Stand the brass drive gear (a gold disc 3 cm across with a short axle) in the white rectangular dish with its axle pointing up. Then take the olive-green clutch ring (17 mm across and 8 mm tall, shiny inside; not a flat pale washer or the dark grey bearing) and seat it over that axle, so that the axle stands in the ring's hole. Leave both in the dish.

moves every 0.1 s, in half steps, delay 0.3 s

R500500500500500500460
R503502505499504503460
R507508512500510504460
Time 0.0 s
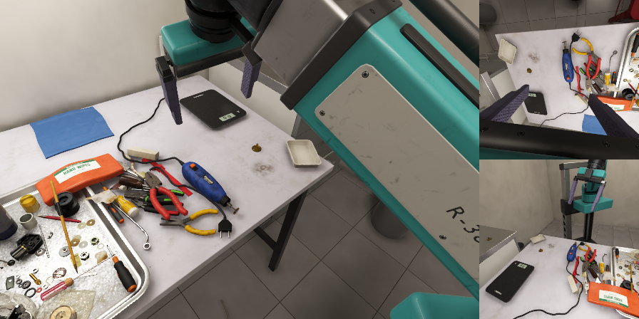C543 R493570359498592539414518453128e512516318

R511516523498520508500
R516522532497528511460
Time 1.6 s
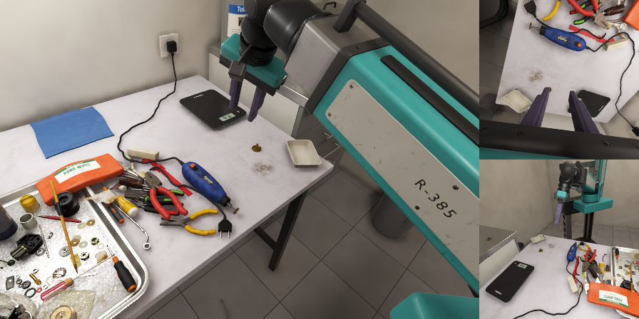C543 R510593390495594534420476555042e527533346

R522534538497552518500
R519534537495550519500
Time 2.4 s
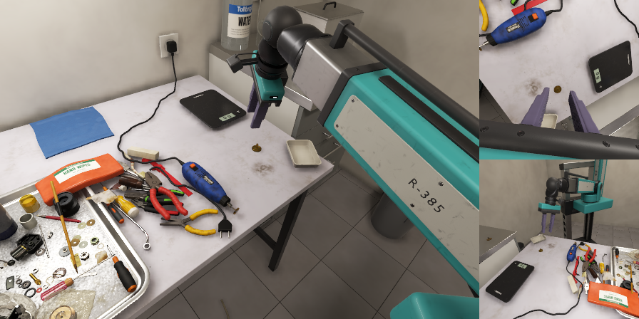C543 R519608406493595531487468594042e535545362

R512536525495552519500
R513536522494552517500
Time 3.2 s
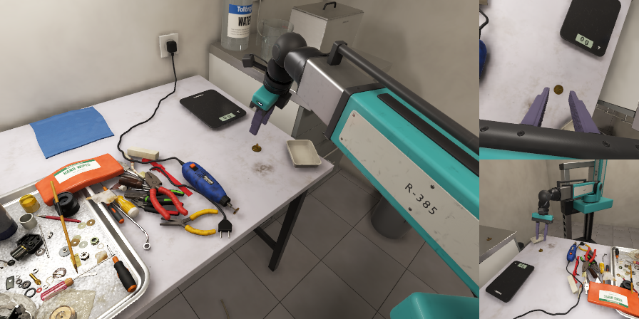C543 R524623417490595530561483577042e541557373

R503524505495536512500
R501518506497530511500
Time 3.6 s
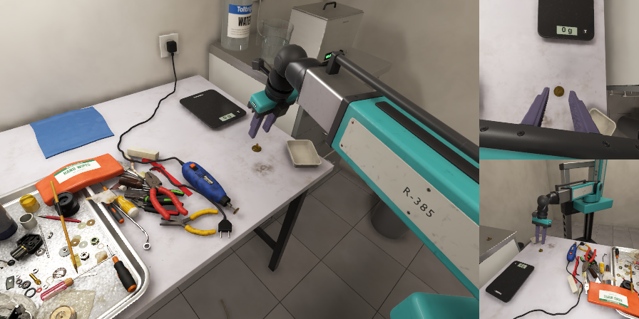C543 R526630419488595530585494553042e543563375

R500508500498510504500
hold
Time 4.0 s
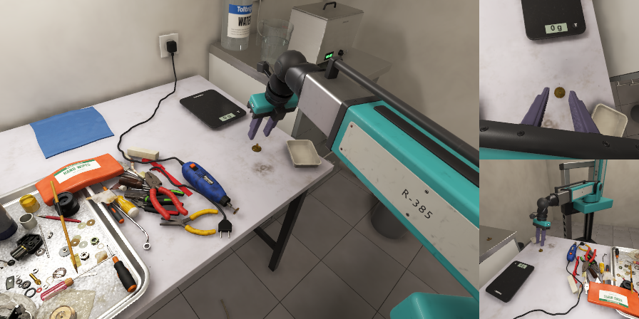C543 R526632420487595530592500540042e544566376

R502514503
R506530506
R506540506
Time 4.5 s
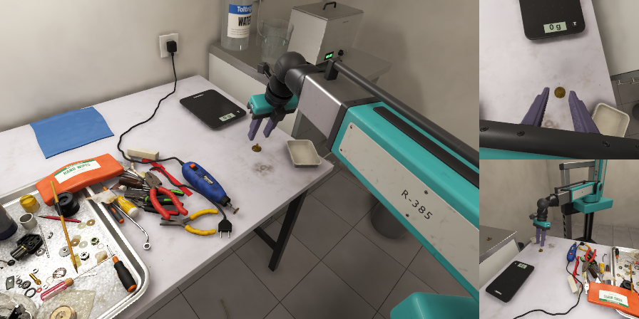C543 R526634420488595530592500539042e544567377

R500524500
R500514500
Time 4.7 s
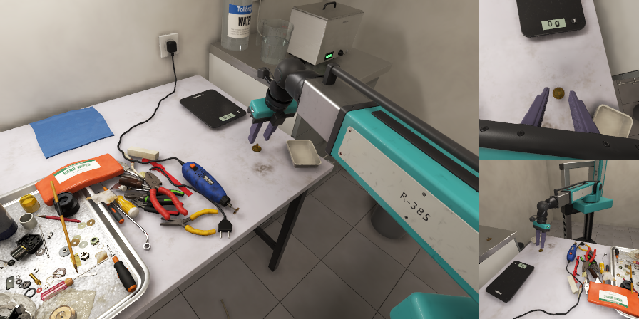C543 R527638421487595530592500539042e545571377

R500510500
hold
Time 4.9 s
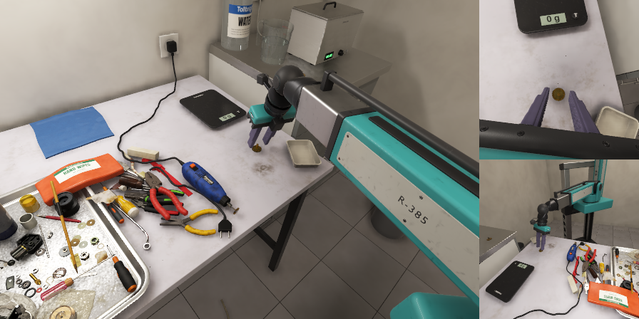C543 R527642421487595530592500539042e545574377

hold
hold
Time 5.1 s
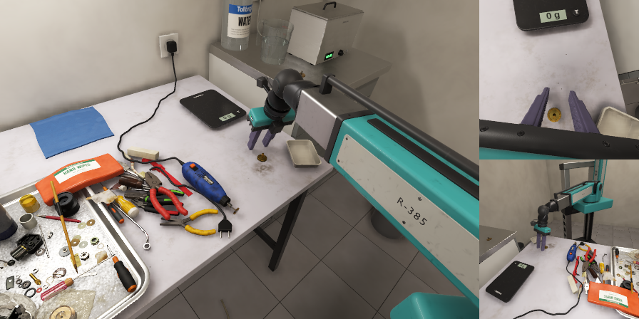C543 R527644421487595530592500539042e545576377

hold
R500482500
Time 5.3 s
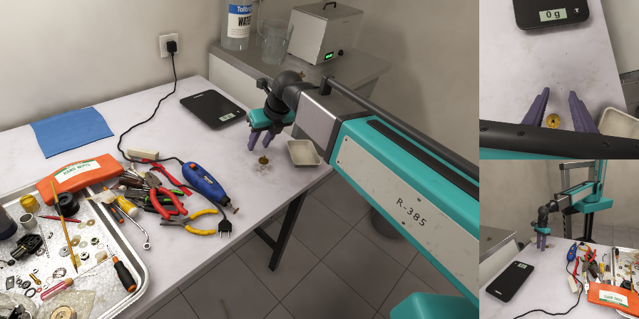C543 R527645421487595530592500539042e545576377

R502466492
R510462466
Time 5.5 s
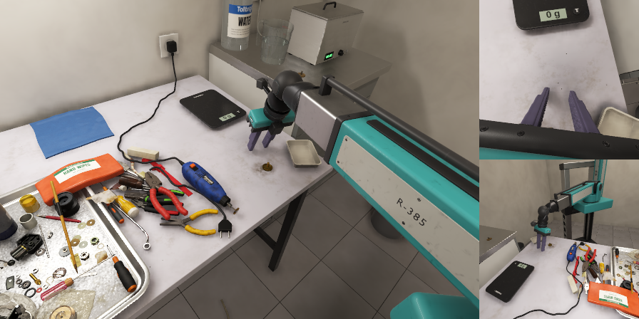C543 R527645421487595530592500539042e545576377

R521470437
R527484419
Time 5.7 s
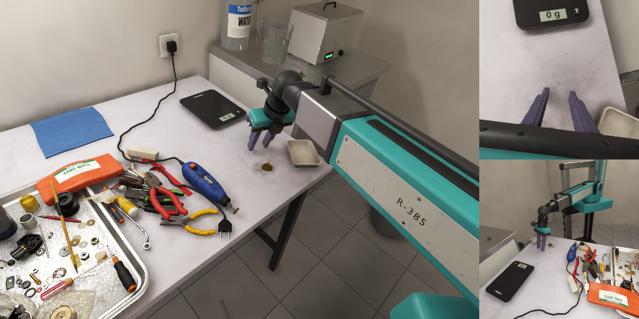C543 R527643421488595530592500539042e545575377

R526500418
R522518434
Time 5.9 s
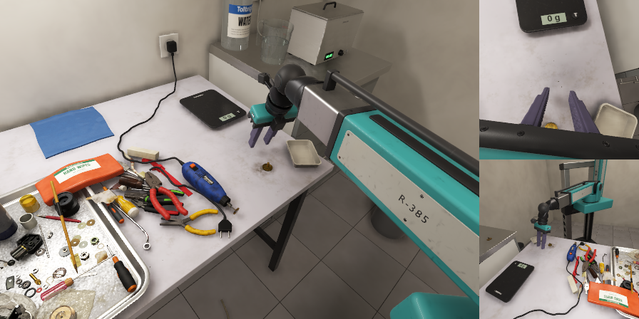C543 R528639418487595530592500539042e546572374

R515528454
R508528477
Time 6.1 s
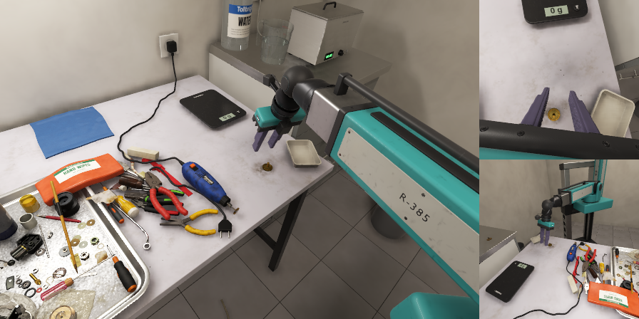C543 R530637410487595530592500539042e549570366

R500524493
R498518501
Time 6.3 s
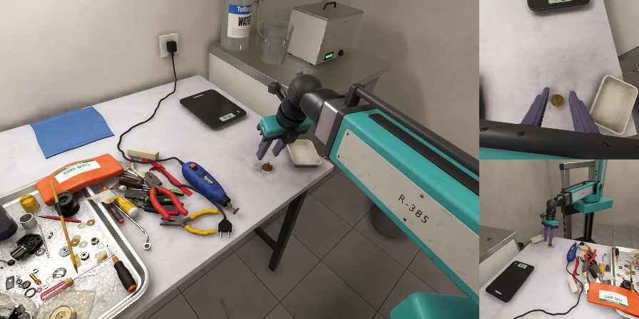C543 R533639402487595530592500539042e551571358

R498512501
R500506500
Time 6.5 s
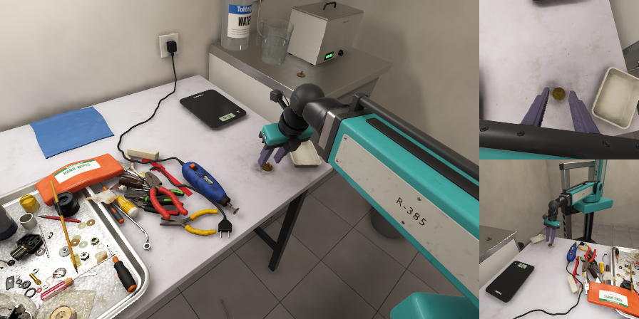C543 R534642399487595530592500539042e552574356

hold
hold
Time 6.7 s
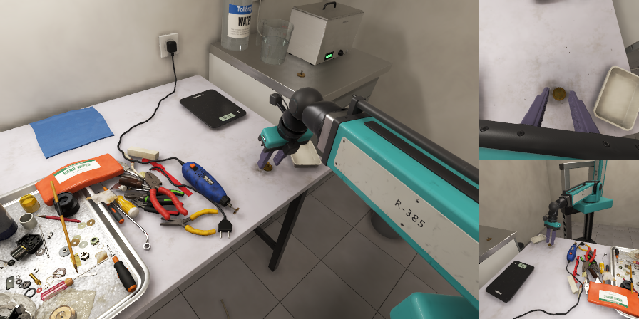C543 R534644400487595530592500539042e552575356

hold
R500500500500500500460
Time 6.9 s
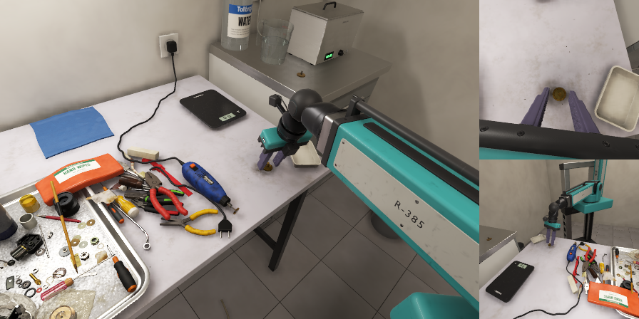C543 R534644400487595530592500539042e552576356

R500500500500500500460
R500500500500500500460
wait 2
R500498500500500500476
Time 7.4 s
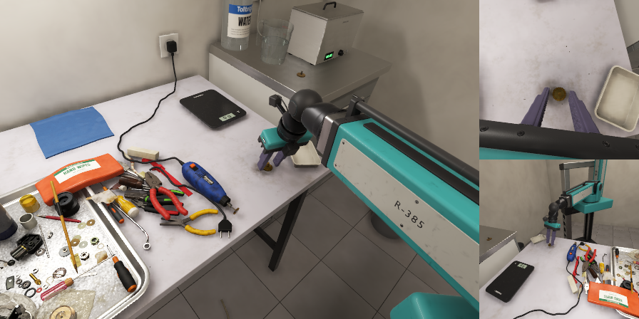C543 R534645400487595530592500539042e552576356

hold
hold
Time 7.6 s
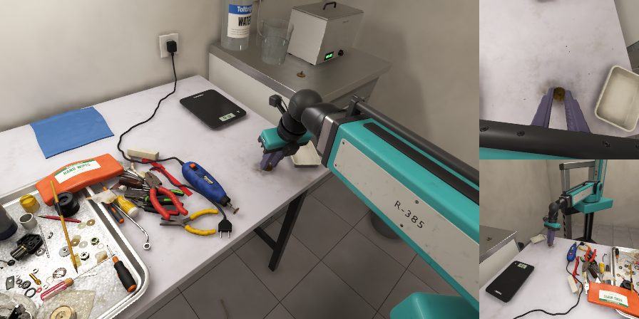C543 R534645400487595530592500539013e552576356

hold
hold
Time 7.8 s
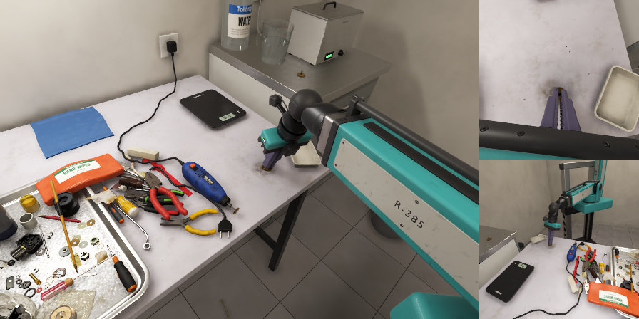C543 R534644400487595530592500539006e552576356

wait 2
R500484500
R504466502
R519450510500504500500
R537442520500508500500
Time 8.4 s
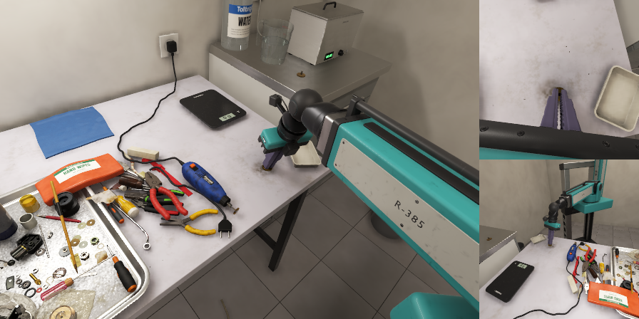C543 R534644400487595530592500539006e552576356

R563454533500514500500
R581472543500518500500
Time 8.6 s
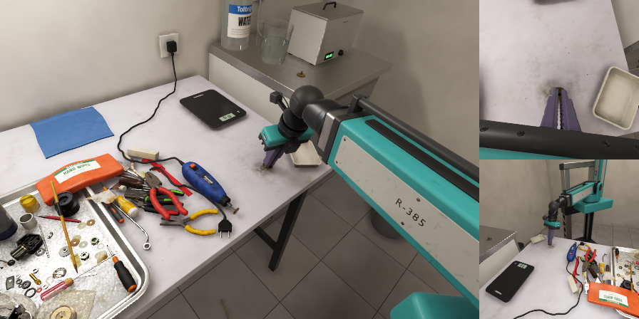C543 R534641400488595530592500539006e552573356

R588488548502518499500
R582496545501516497500
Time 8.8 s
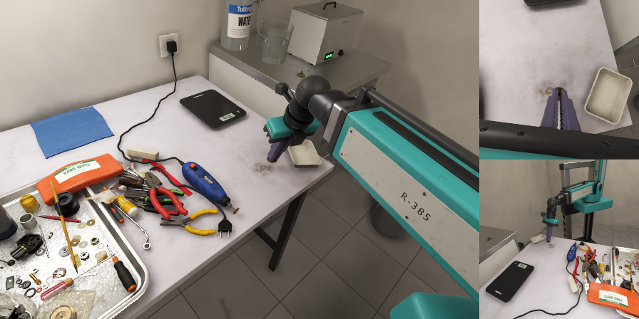C543 R538635402488595530593500536006e555568357

R571504538501514497500
R557510530500512500500
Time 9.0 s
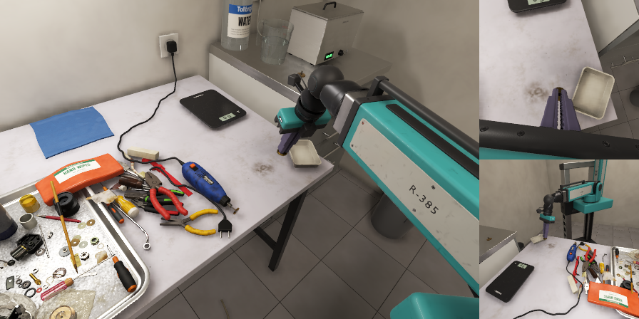C543 R546632406490595530595501530006e561565361

R536516518500508500500
R517518509
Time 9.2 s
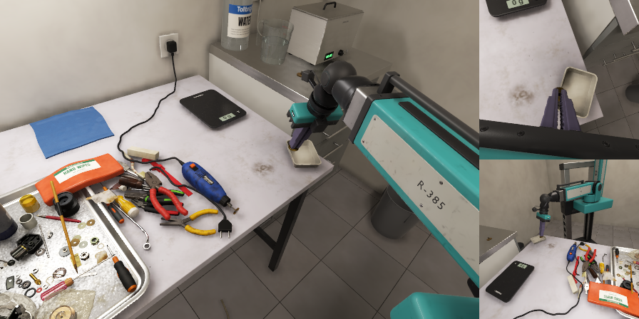C543 R555631411492595531597500525006e567565365

hold
hold
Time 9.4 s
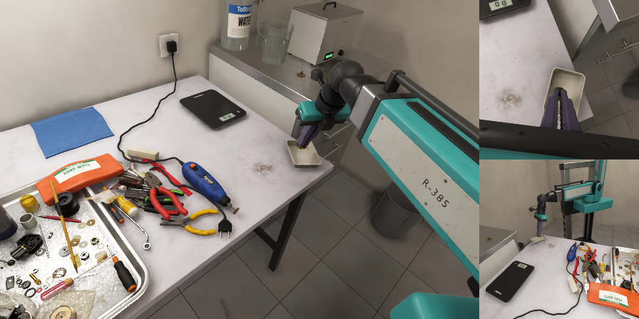C543 R561632414493595531598500520006e571566368

hold
hold
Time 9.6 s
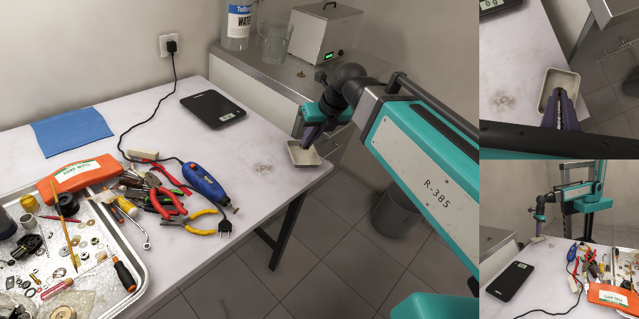C543 R563634415494595531598500519006e572567369

R498514501
R500528500
